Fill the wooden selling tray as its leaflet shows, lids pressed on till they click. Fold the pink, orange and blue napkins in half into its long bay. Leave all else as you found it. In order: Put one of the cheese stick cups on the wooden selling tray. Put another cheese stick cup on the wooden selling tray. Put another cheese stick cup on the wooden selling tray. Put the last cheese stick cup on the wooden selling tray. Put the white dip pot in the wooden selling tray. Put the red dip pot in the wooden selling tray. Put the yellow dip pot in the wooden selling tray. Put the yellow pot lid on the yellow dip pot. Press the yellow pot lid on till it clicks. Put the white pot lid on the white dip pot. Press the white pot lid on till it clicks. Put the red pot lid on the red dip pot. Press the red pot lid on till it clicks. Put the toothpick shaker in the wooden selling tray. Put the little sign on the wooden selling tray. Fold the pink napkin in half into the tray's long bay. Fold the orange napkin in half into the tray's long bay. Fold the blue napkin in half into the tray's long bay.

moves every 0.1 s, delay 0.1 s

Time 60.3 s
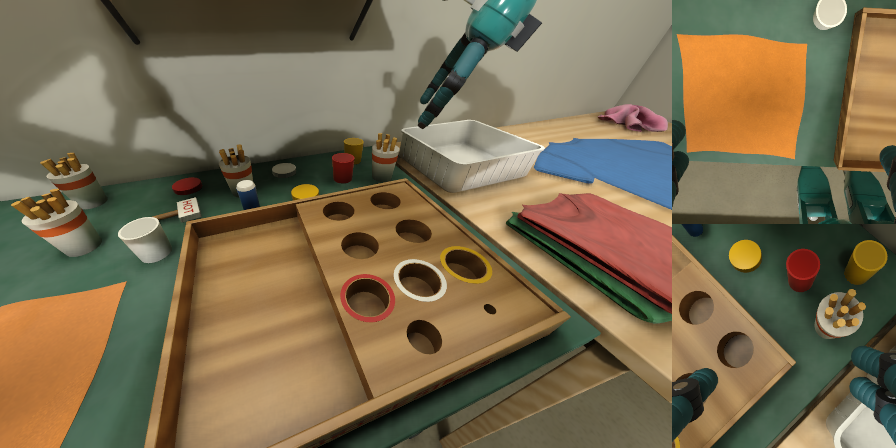C540 R538527351461590518540499592090t500446645i512553646m488553646e616469291 L424502276499600500594500533126t500575645i512426647m488426647e377463223 E480540

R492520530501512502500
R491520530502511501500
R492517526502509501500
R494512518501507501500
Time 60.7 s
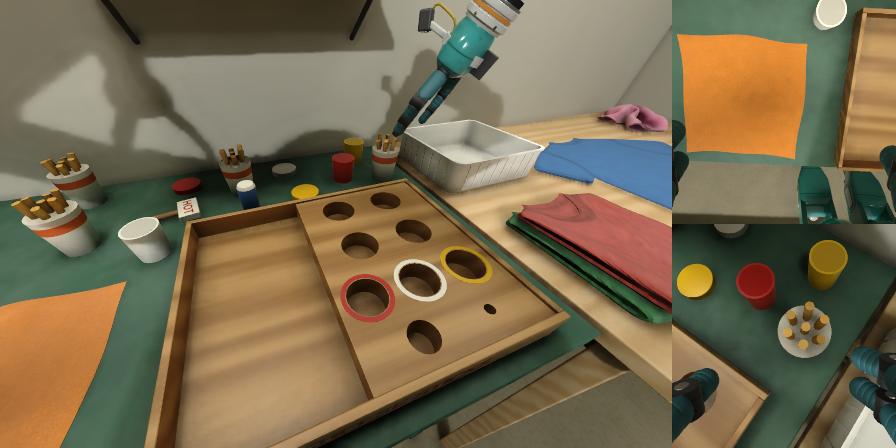C540 R535536365462589527558500582089t500447645i512553646m488553646e607477296 L424502276499600500594500533126t500575645i512426647m488426647e377463223 E480540

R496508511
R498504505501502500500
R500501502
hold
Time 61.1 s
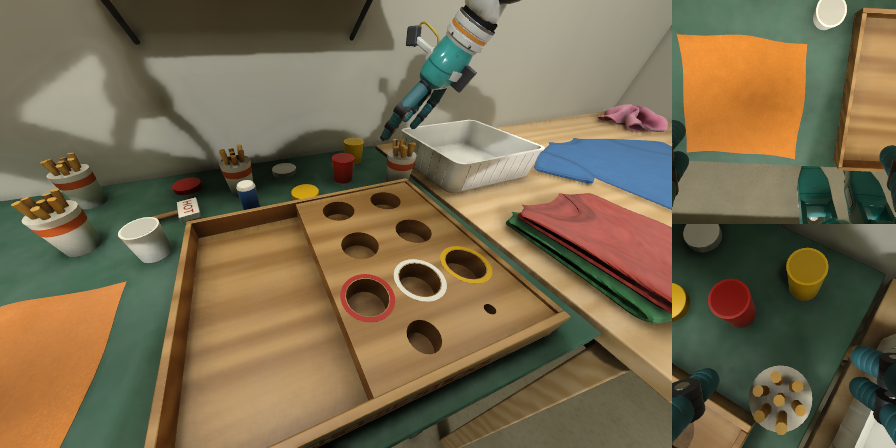C540 R534539369463588529562500578089t500447645i512553646m488553646e605478298 L425502276499600500594500533126t500575645i512426647m488426647e377463223 E480540

hold
R503501497499499500500i500499500m500499500
R506503495499498499500
R510506492499496498500t500504500i500496500m500496500
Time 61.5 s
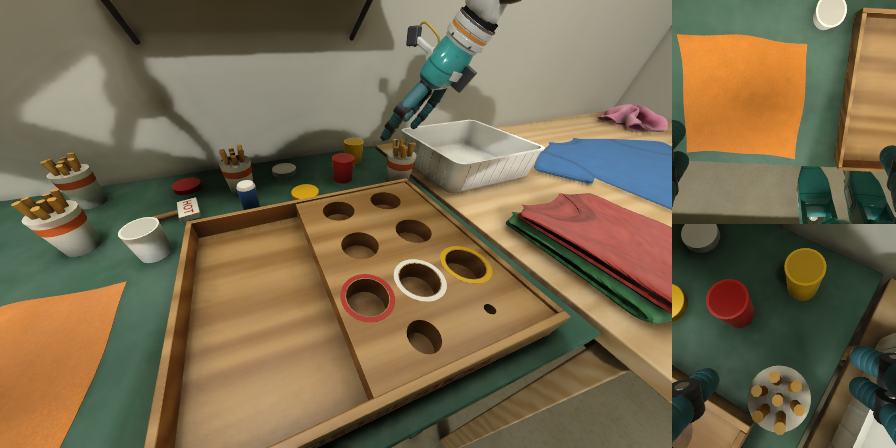C540 R534539369463588529562500579089t500447645i512553646m488553646e605478297 L424502276499600500594500533126t500575645i512426647m488426647e377463223 E480540

R512508489498493497500t500502500i500498500m500498500
R511511490498492496500t500505500i500495500m500495500e504497498
R508513493498492496500t500501500i500499500m500499500
R503516497498495497500t500503500i500496500m500496500
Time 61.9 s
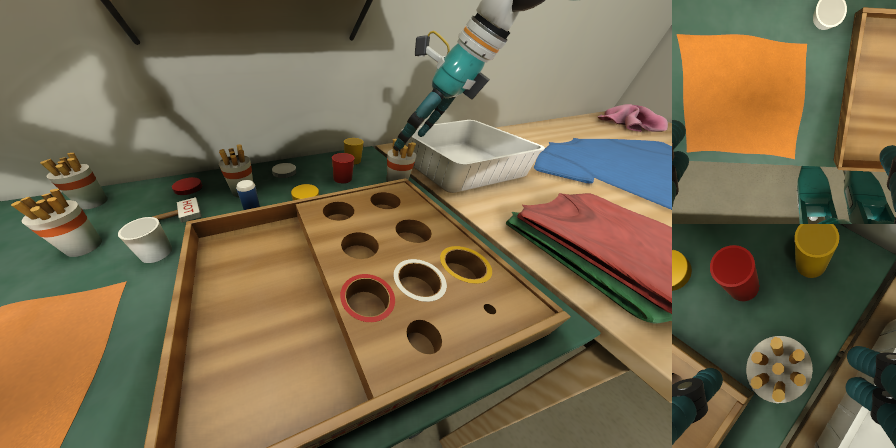C540 R539544365465591523554499584082t500450645i512549646m488549646e607478296 L425502276499600500594500533126t500575645i512426647m488426647e377463223 E480540

R498517500t500500501i500499500m500499500
R494518503t500501500i500497500m500497500
R492517504t500499500i500501500m500501500
R494513504
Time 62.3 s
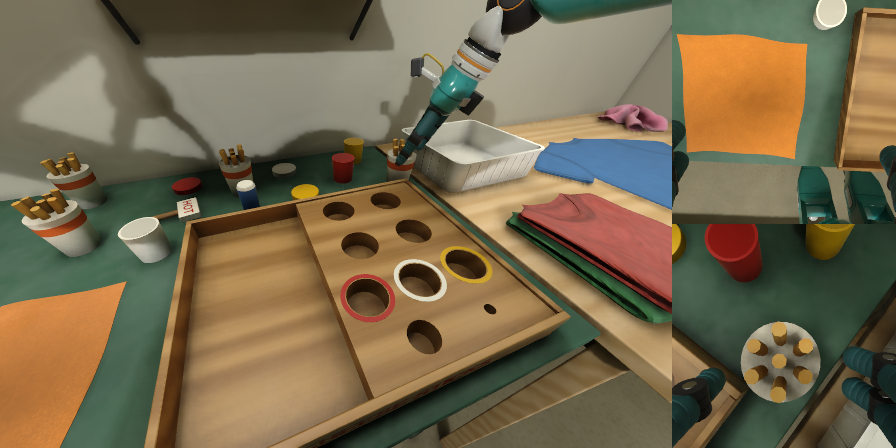C540 R539550364466592520551500586079t500451646i512548646m488548646e605481297 L425502276499600500594500533126t500575645i512426647m488426647e377463223 E480540

R495508503
R497504502
hold
hold
